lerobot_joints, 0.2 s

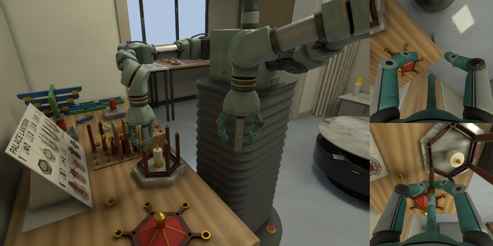R joints 89 17 -96 90 -121 98 85, 516 -35 161, 2 2 -100, -74 67 0, 13, tips 0 -13 146, 11 7 146, -15 9 146. L joints 127 50 -129 132 -102 81 -154, 368 244 240, 0 0 -100, -92 39 0, 62, tips 0 39 147, 33 -20 147, -34 -19 147. Torso joints 375. Base. Camera 799 552 532, -57 -71 -41, -78 63 -2
{"right_j1.pos": 89.4, "right_j2.pos": 17.3, "right_j3.pos": -96.4, "right_j4.pos": 90.2, "right_j5.pos": -121.3, "right_j6.pos": 98.2, "right_j7.pos": 85.1, "right_grip.pos": 9, "right_thumb_x.pos": 0.0, "right_thumb_y.pos": -13.0, "right_thumb_z.pos": 145.6, "right_index_x.pos": 10.9, "right_index_y.pos": 6.5, "right_index_z.pos": 145.7, "right_middle_x.pos": -14.6, "right_middle_y.pos": 9.0, "right_middle_z.pos": 146.4, "left_j1.pos": 126.6, "left_j2.pos": 50.2, "left_j3.pos": -128.6, "left_j4.pos": 132.2, "left_j5.pos": -101.9, "left_j6.pos": 81.2, "left_j7.pos": -154.0, "left_grip.pos": 43, "left_thumb_x.pos": 0.0, "left_thumb_y.pos": 38.6, "left_thumb_z.pos": 146.8, "left_index_x.pos": 33.4, "left_index_y.pos": -19.9, "left_index_z.pos": 146.6, "left_middle_x.pos": -34.1, "left_middle_y.pos": -19.1, "left_middle_z.pos": 146.6, "t1.pos": 374.5, "forward.pos": 0.0, "left.pos": 0.0, "turn_left.pos": 0.0}

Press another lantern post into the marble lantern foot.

{"right_j1.pos": 92.1, "right_j2.pos": 17.6, "right_j3.pos": -95.6, "right_j4.pos": 90.6, "right_j5.pos": -119.7, "right_j6.pos": 100.3, "right_j7.pos": 84.0, "right_grip.pos": 12, "right_thumb_x.pos": 0.0, "right_thumb_y.pos": -16.4, "right_thumb_z.pos": 145.5, "right_index_x.pos": 13.4, "right_index_y.pos": 8.0, "right_index_z.pos": 145.7, "right_middle_x.pos": -16.5, "right_middle_y.pos": 10.0, "right_middle_z.pos": 146.4, "left_j1.pos": 126.6, "left_j2.pos": 50.2, "left_j3.pos": -128.6, "left_j4.pos": 132.2, "left_j5.pos": -101.9, "left_j6.pos": 81.2, "left_j7.pos": -154.0, "left_grip.pos": 44, "left_thumb_x.pos": 0.0, "left_thumb_y.pos": 38.6, "left_thumb_z.pos": 146.9, "left_index_x.pos": 33.0, "left_index_y.pos": -20.1, "left_index_z.pos": 146.9, "left_middle_x.pos": -34.6, "left_middle_y.pos": -18.7, "left_middle_z.pos": 146.8, "t1.pos": 374.5, "forward.pos": 0.0, "left.pos": 0.0, "turn_left.pos": 0.0}
